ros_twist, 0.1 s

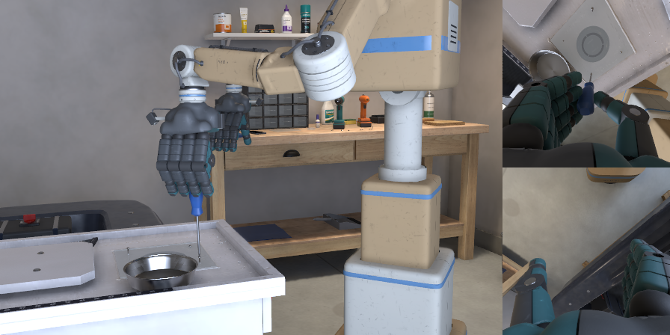R 661 -242 187, 0 0 -100, 0 100 0, 156, tips 0 -96 181, 43 93 184, 14 93 184, -14 93 184, -43 93 184. L 350 496 186, -3 7 -100, 11 -99 -7, 19, tips 0 27 179, 43 -18 184, 14 -18 184, -14 -19 184, -43 -18 183. Camera -326 1503 415, 46 -87 -16, -89 -47 -2

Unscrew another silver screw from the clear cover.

right_twist: {linear: {x: 0.000, y: 0.000, z: 0.000}, angular: {x: 0.00, y: 0.00, z: 0.00}}
right_gripper: {position: 0.156}
right_thumb: {thumb_x: 0.000, thumb_y: 0.000, thumb_z: 0.000}
right_index: {index_x: 0.000, index_y: 0.000, index_z: 0.000}
right_middle: {middle_x: 0.000, middle_y: 0.000, middle_z: 0.000}
right_ring: {ring_x: 0.000, ring_y: 0.000, ring_z: 0.000}
right_little: {little_x: 0.000, little_y: 0.000, little_z: 0.000}
left_twist: {linear: {x: 0.012, y: -0.008, z: -0.004}, angular: {x: -0.03, y: -0.03, z: -2.09}}
left_gripper: {position: 0.005}
left_thumb: {thumb_x: 0.000, thumb_y: 0.000, thumb_z: 0.000}
left_index: {index_x: 0.000, index_y: 0.000, index_z: 0.000}
left_middle: {middle_x: 0.000, middle_y: 0.000, middle_z: 0.000}
left_ring: {ring_x: 0.000, ring_y: 0.000, ring_z: 0.000}
left_little: {little_x: 0.000, little_y: 0.000, little_z: 0.000}
